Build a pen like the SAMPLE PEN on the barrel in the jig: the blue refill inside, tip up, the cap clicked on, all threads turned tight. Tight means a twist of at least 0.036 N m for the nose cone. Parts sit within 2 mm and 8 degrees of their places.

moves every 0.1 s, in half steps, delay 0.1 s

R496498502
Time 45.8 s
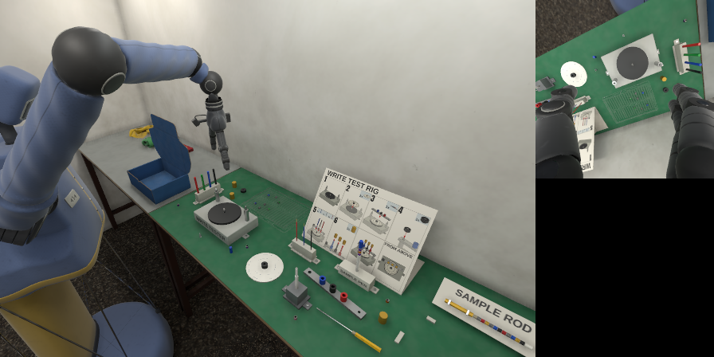C531 R448620501500600500467500594152t500408677i515590678m485590678e414517396

R498496500
R498490500e504496500
R496480502e504486500
R496472502e504478502
R496468502e504472502
R498460500e504466500
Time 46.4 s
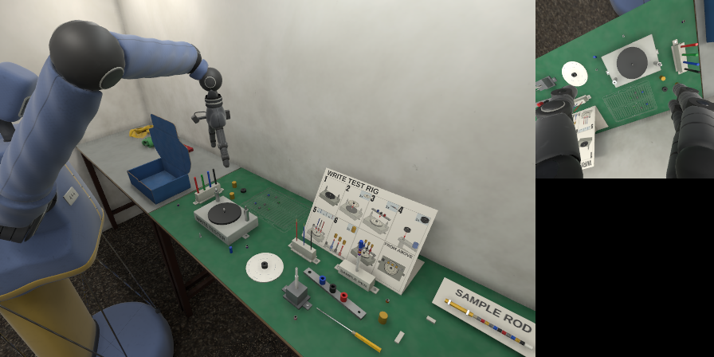C531 R448615501500600500467500594152t500408677i515590678m485590678e414512396

R498454500e502462500
R496446502e500458500
R496446502e500458502
R496454502e502462502
R496460502e504464502
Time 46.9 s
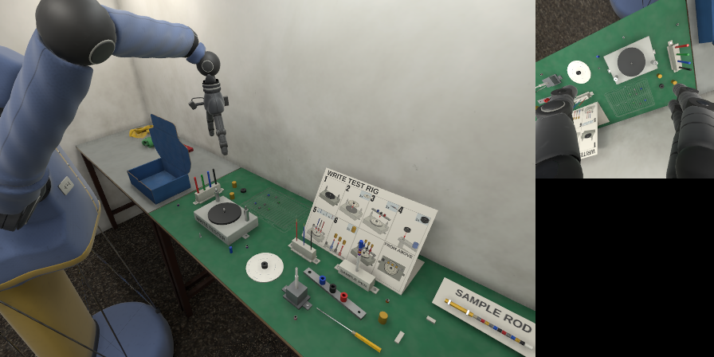C531 R448603501500600500467500594152t500408677i515590678m485590678e413502396

R496460500e504464500
R496460500e504464500
R496458502e504464500
R496458502e504464502
R496458502e504464502
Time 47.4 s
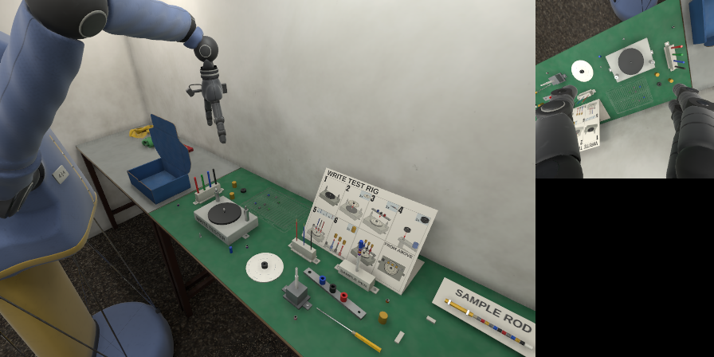C531 R448592501500600500467500594152t500408677i515590678m485590678e413489396

R498458502e504464500
R498460502e504464500
R496460500e504464500
R496456500e504464500
R496456502e504464500
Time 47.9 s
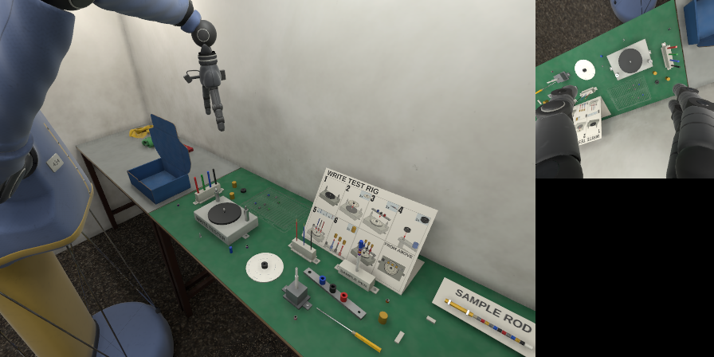C531 R448581500500600500467500594152t500408677i515590678m485590678e413478396

R496458502e504464502
R496458502e504462502
R496456502e504462500
R496458502e504462500
R496458500e504462500
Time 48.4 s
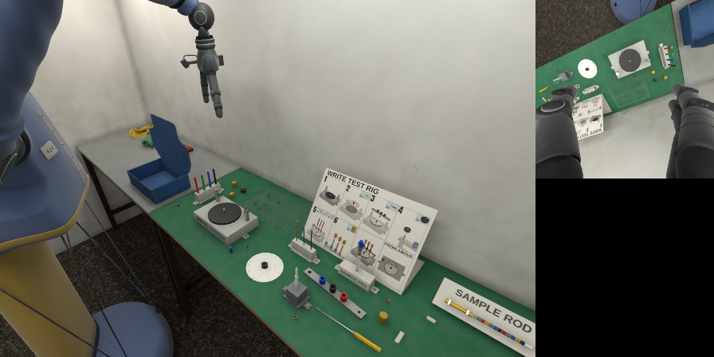C531 R448569501500600500467500594152t500408677i515590678m485590678e413466396

R496456500e504462500
R496456502e504464500
R496456502e504464502
R496458502e504462502
R496456502e504462500
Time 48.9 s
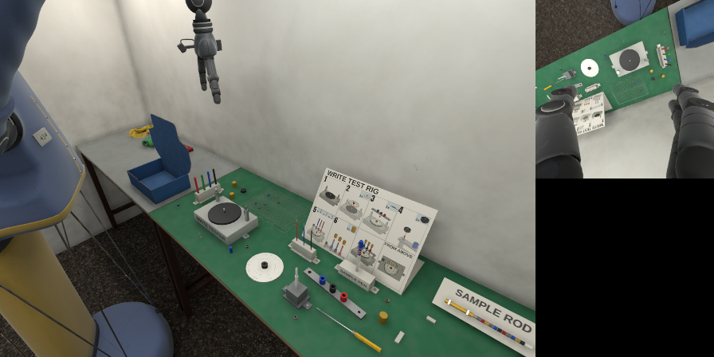C531 R448559500500600500467500594152t500408677i515590678m485590678e413457396

R496454502e504462500
R496454500e502462500
R496458502e504464502
R496462502e506466502
R496468502e508466501
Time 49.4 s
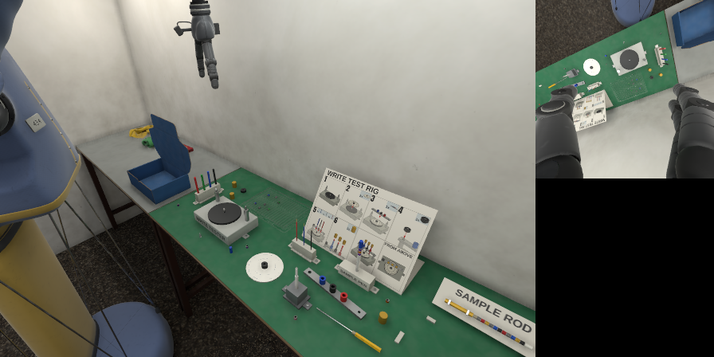C531 R448547500500600500467500594152t500408677i515590678m485590678e413446396

R496474502e508472499
R498482500e506484500
R498490500
hold
hold
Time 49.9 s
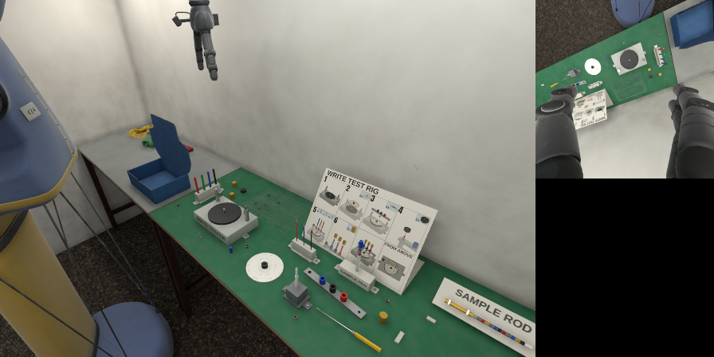C531 R448542500500600500467500594152t500408677i515590678m485590678e414439396

hold
hold
B500499502
B502493509
B506482521
B510472533
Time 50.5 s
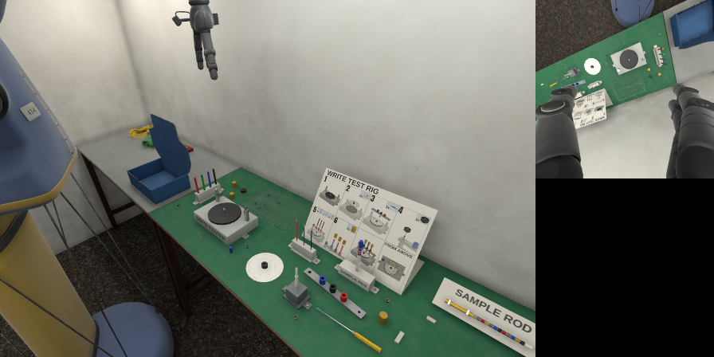C531 R448542502500600500466500594152t500408677i515590678m485590678e415439396

B513464543
B516459550
B517457553
B516458552
B514462547
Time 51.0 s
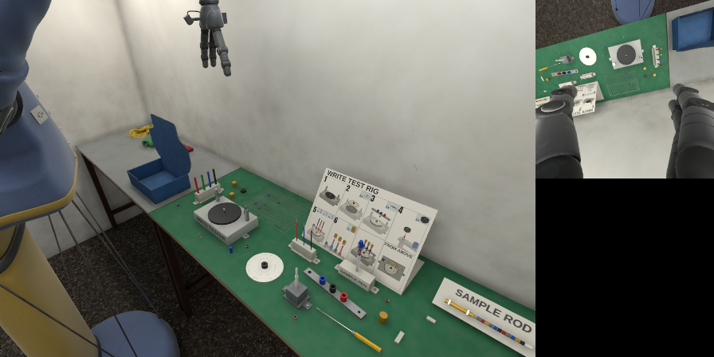C531 R455542514500600500449500586152t500408677i515590678m485590678e443439406

B512468539
B508476528
B504487516
hold
hold
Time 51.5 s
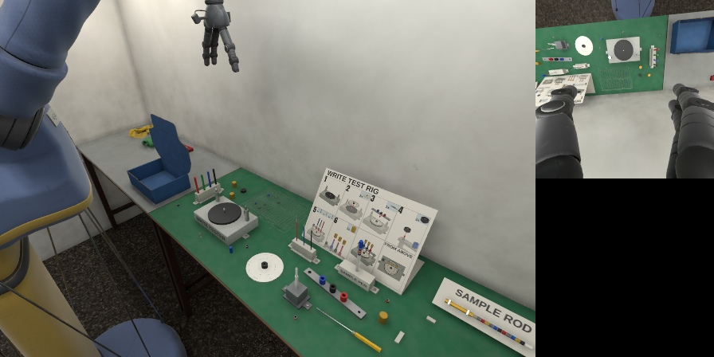C531 R455542523500600500440500580152t500408677i515590678m485590678e454439413

hold
hold
hold
hold
hold
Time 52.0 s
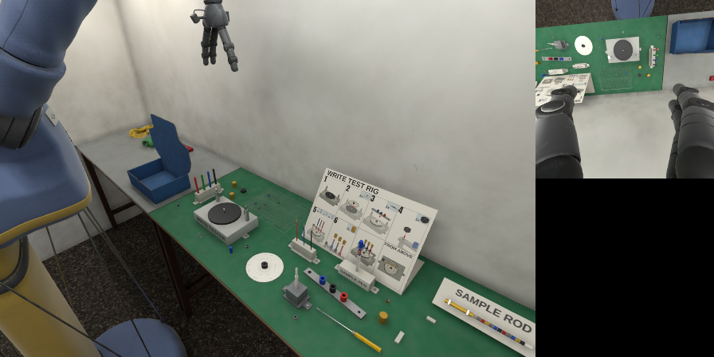C531 R455542523500600500440500580152t500408677i515590678m485590678e454439412

hold
hold
hold
R498498500
hold
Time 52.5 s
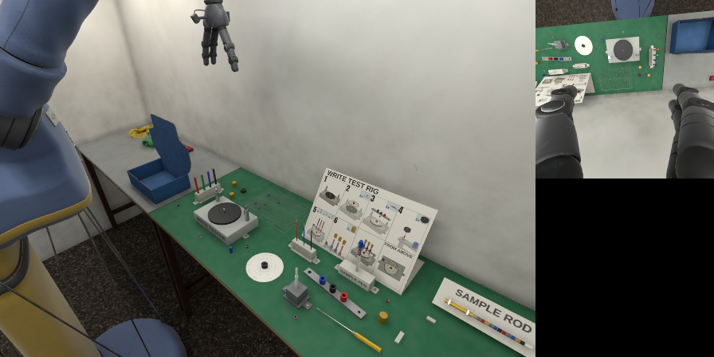C531 R455542523500600500440500580152t500408677i515590678m485590678e454439412

hold
hold
hold
hold
hold
hold
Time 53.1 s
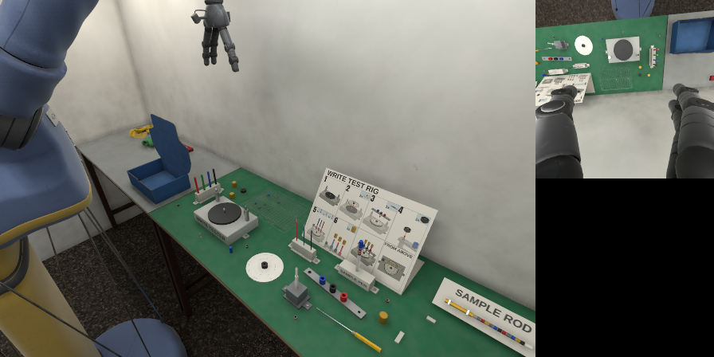C531 R455542523500600500440500580152t500408677i515590678m485590678e454439412

R486506503t500508500i500492500m500492500
R476518506t500512500i500488500m500488500
R466538508t500511500i500489500m500489500
R457556511t500509499i500490499m500490499
R451572513500498500500t500507499i500489499m500489499e524532528
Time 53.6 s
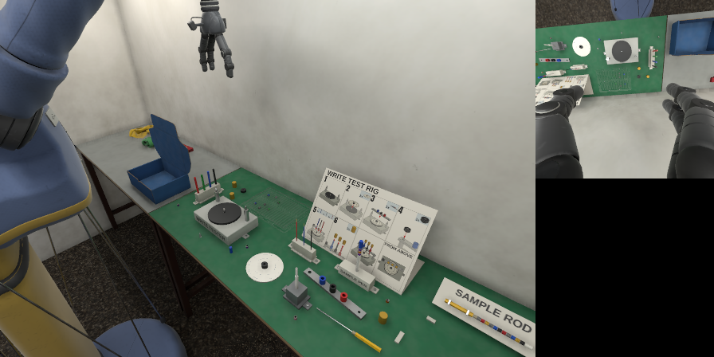C531 R449551524500600500440500580134t500421677i515577678m485577678e457443416

R445582514t500506500i500489500m500489500e524534534
R443584516t500506500i500488500m500488500e527540538
R445584514t500507500i500487500m500487500e527544540
R445586514502498502500t500508500i500488500m500488500e523544545
R445586514t500508500i500488500m500488500
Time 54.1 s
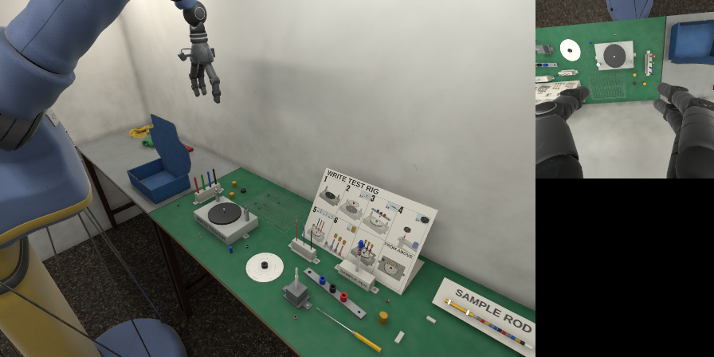C531 R436572528501600499439501579108t500430677i515560678m485560678e462450425

R445586514500498500500t500508500i500488500m500488500
R445588514t500509500i500488496m500488496
R445586514502498500500t500510500i500488490m500488490e514550557
R445586512t500510500i500487484m500487484e510548555
R447586514t500510500i500488486m500488486e508552560
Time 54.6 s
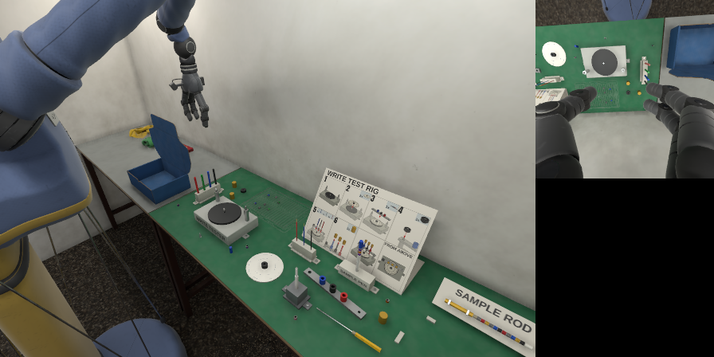C531 R421599532501600500438501578072t500445677i515539669m485539669e465465445

R447588512500498500500t500511494i500489491m500489491e506558564
R445586514t500512489i500490496m500490496e503560566
R445586514t500512485i500490499m500490499e500562564
R445586514502498500500t500513487i500495500m500495500e498564564
R447586514t500510492i500495500m500495500e496566562
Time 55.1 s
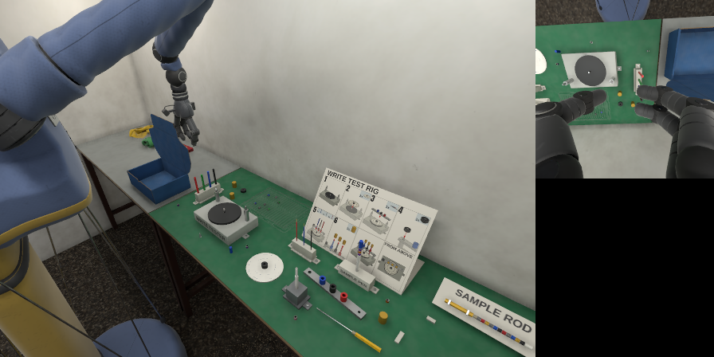C531 R408622535501600499437501578041t500462664i515525660m485525660e465477461

R447586514t500508496i500495500m500495500e492570563
R445586512500498500500t500505499e488572563
R445586512t500505500e486572561
R447588514502498500500t500507500e482574559
R449588514e478576558
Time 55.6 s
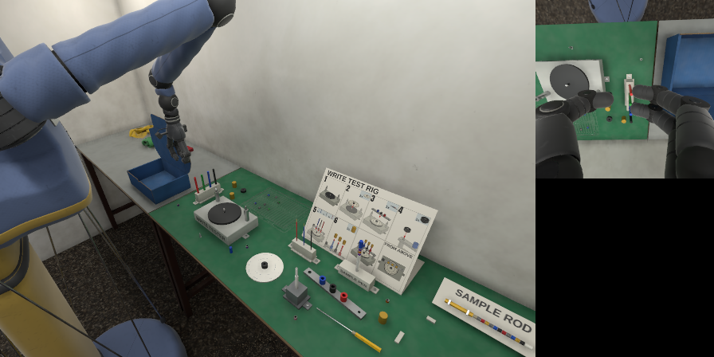C531 R394647539500600499436501577025t500473659i515520660m485520660e461496480

R449588514t500505500e476578556
R451588511500498500500t500500499i500499500m500499500e477578550
R453588511t500501499i500497499m500497499e473580548
R459582509502498500500t500501500i500501500m500501500e475574540
R464572508i500501500m500501500e493586521
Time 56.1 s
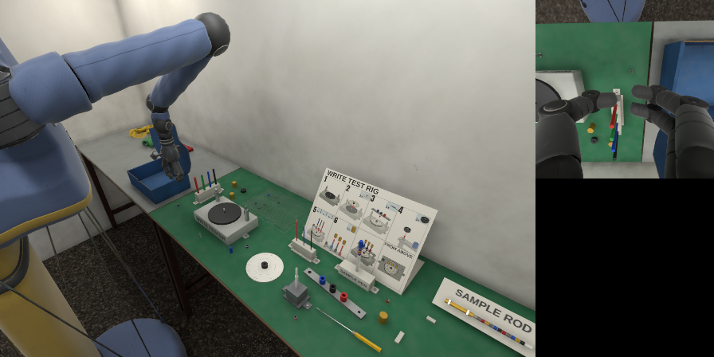C531 R380674543500600499434501575018t500478658i515518660m485518660e451521498

R476560504e508592503
R486548501e506574500
R492532501e500544504
R496518500e498520502
R496508500
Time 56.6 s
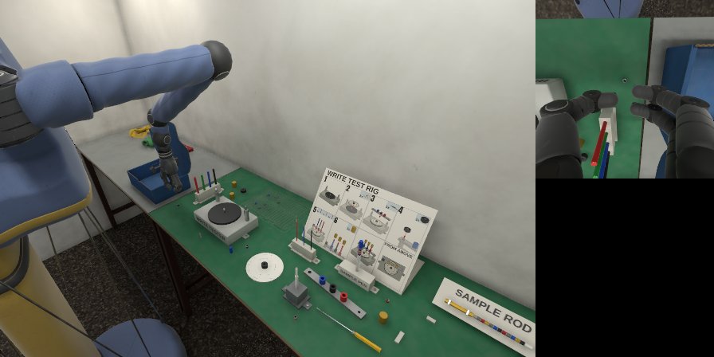C531 R377686544500600500434500575019t500479658i515520660m485520660e451536500

hold
hold
hold
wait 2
R498496500
hold
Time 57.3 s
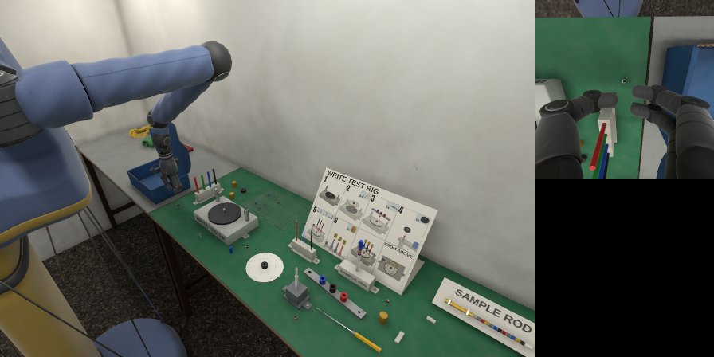C531 R377687544500600500434500575019t500479658i515520660m485520660e451537499

hold
hold
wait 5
R498508500
R500520502
R500532502e507550491
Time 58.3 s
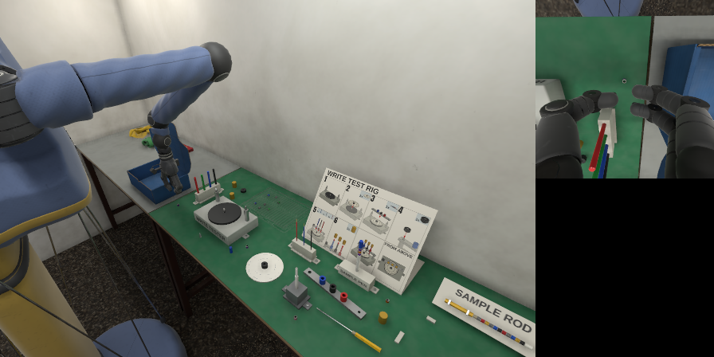C531 R377689544500600500434500575019t500479658i515520660m485520660e451539500

R502542502e515570483
R502542500e509560487
R500534498e500540496
R496522498
R496514500
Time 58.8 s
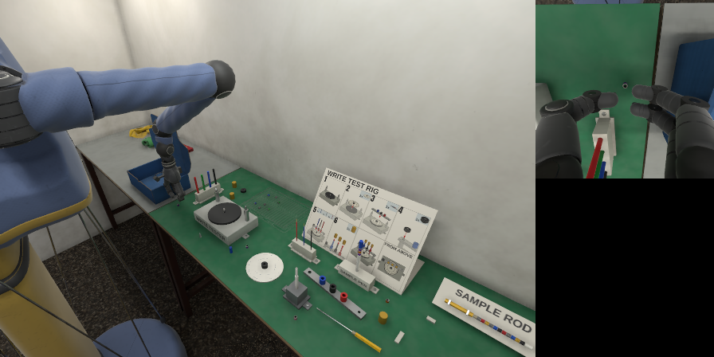C531 R377699544500600500434500575019t500479658i515520660m485520660e453551497

hold
hold
hold
hold
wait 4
R498510500
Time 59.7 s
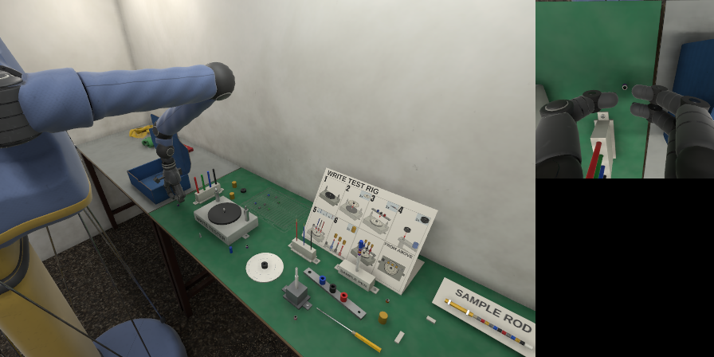C531 R377700544500600500434500575019t500479658i515520660m485520660e453552497

R498522500
R498530500
R498532502
R498528502
R498520500
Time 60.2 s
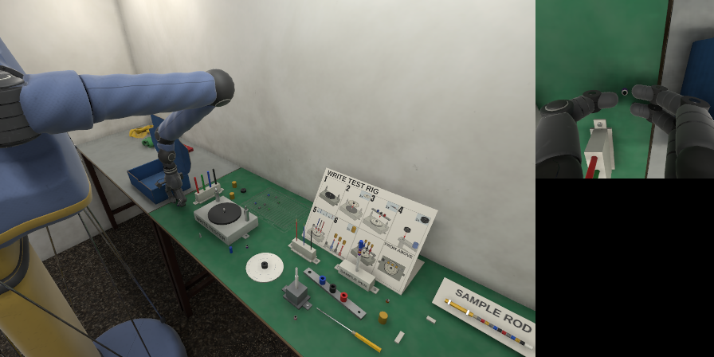C531 R377707545500600500434500575019t500479658i515520660m485520660e452557498

R498512498
R498508500e496506502
R498506500e494502504
hold
Rt500500501
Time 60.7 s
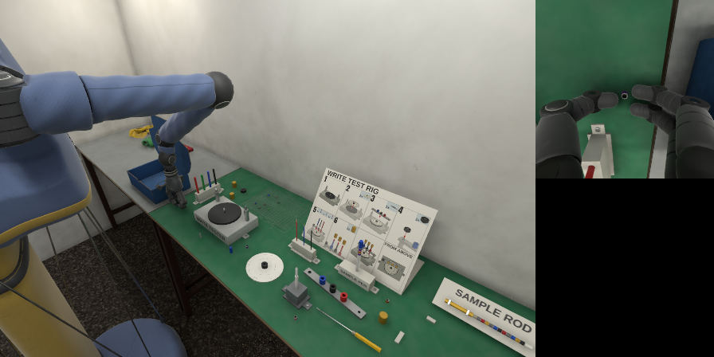C531 R377709545500600500434500575018t500479658i515519659m485519659e451559498

hold
Ri500501501m500501501
Rm500501502
Rt500500502i500501502
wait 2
Rt500504501i500496501m500496501
Ri500495500m500495500
Rt500504500
R498506498t500503500i500495500m500495500
Ri500496501m500496501
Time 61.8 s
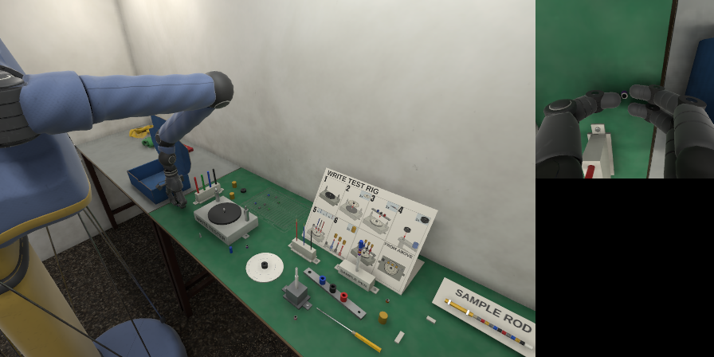C531 R377709545500600500434500575009t500483658i515515659m485515659e451559498

Rt500503501i500496501m500496501
Rt500503501i500496501m500496501
Rt500503501i500496501m500496501
Rt500499500i500500501m500499500
Rt500499500i500500499m500501500
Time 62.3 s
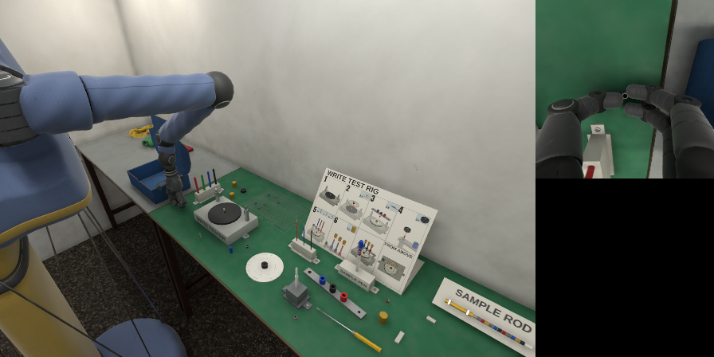C531 R377709545500600500434500575001t500486658i515511660m485509660e451559498

Rm500502500
hold
Ri500500501m500502501
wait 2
R498502500
R498500500
R498494500
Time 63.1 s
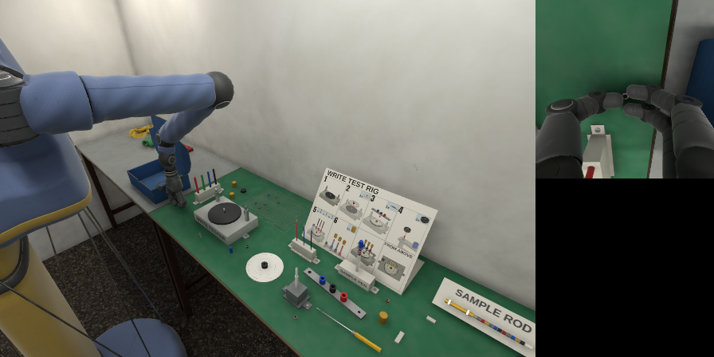C531 R377709545500600500434500575002t500486657i515511659m485510659e451559498

R498490500
R498484500i500499500
R498480498t500501500
R498480498
R498484500m500499500
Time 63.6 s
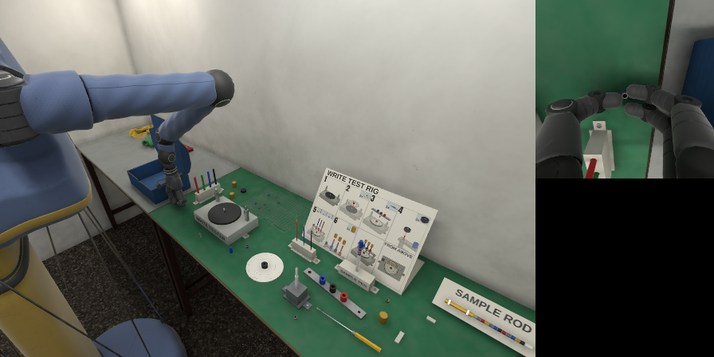C531 R377706545500600500434500575004t500485658i515512660m485511660e452557498

hold
hold
hold
R498484500
R500466498
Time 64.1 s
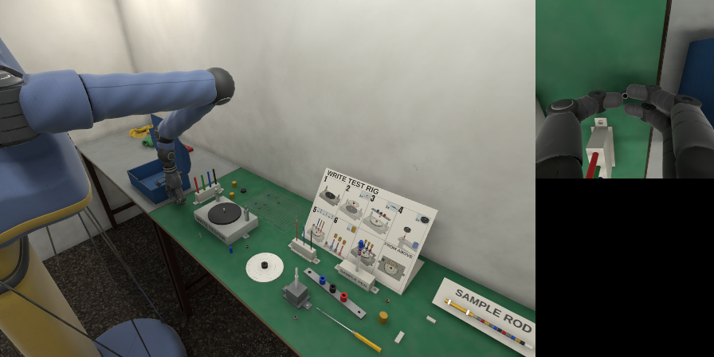C531 R377704545500600500434500575003t500486658i515512660m485510660e452556497

R505446492e514456493
R515430483
R530420470
R543422457498498500500
R556432444
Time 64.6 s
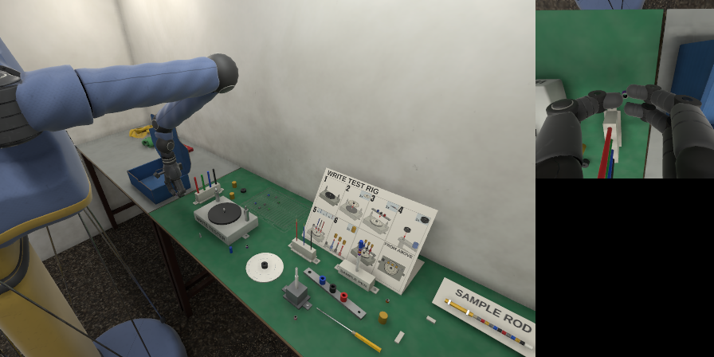C531 R381689541500600501434500575003t500486658i515512660m485510660e458544493

R564442437e559442428
R566454433e559448422
R569464431498498500500e554460418
R571474429e554466412
R571478427e552472406
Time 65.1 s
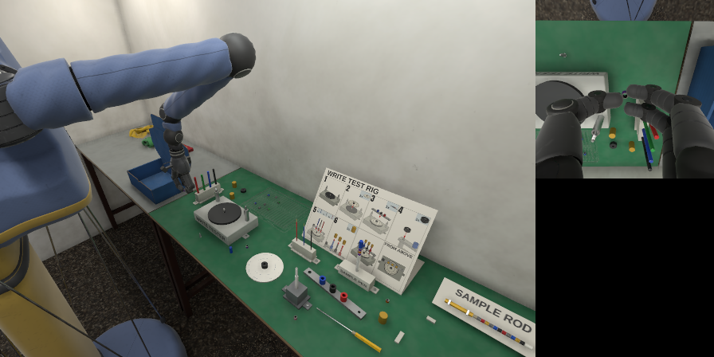C531 R401674521500600500433500574003t500486658i515512660m485510660e477527468

R573480429e549474402
R573484427e545476401
R573484427500498498500e541476397
R571486427e539482391
R571486427498498500500e532484390
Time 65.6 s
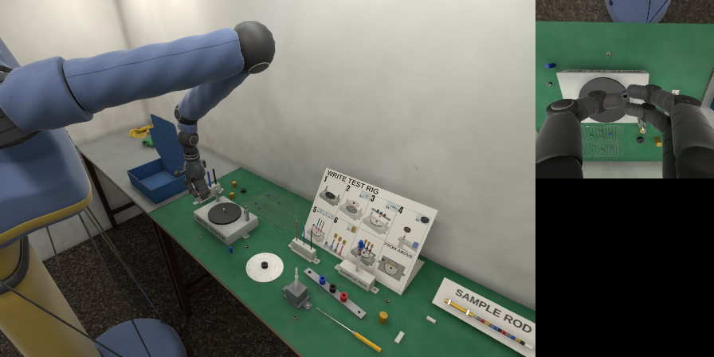C531 R422670501500600501432500574003t500486658i515512660m485510660e489520439

R573484429e526476390
R571486427
R573484427
R573484427e512484383
R575484427498498498500e506480385
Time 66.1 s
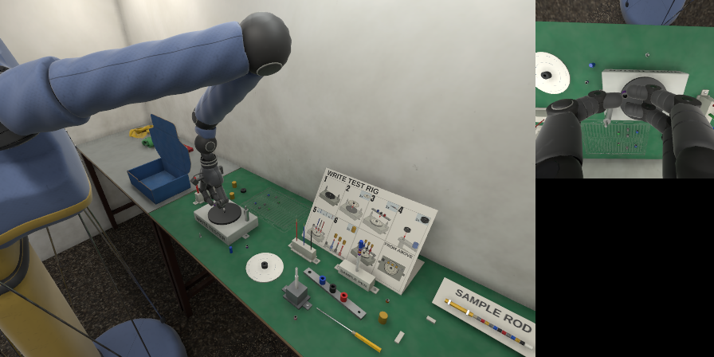C531 R443666481499600500432499573003t500486658i515512660m485510660e494514407

R573484427e500486388
R571484427e496490384
R573484429e492490384
R573484427e486492391
R571484427500498498500e483494393
